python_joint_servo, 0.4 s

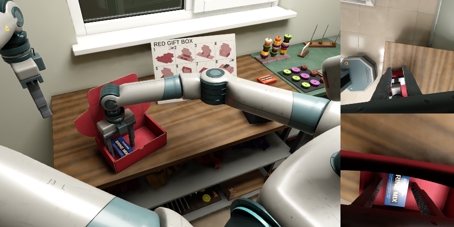R joints 84 -14 -92 52 86 -86 61, 646 190 19, 0 0 -100, 10 -100 0, 81. L joints 129 43 -122 79 -63 92 -57, 653 385 311, 0 0 -100, 100 9 0, 30. Torso joints 614. Base. Camera 30 357 751, 63 -40 -67, -54 -84 0
right.servo_j([1.468, -0.238, -1.604, 0.913, 1.495, -1.498, 1.059])
right.gripper.move(0.081)
left.servo_j([2.254, 0.758, -2.134, 1.374, -1.096, 1.609, -0.992])
left.gripper.move(0.030)
torso.move(0.614)
base.move(0.000, 0.000, 0.000)

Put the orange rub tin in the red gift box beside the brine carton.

right.servo_j([1.503, -0.226, -1.580, 0.945, 1.511, -1.528, 1.076])
right.gripper.move(0.084)
left.servo_j([2.255, 0.758, -2.134, 1.375, -1.096, 1.610, -0.991])
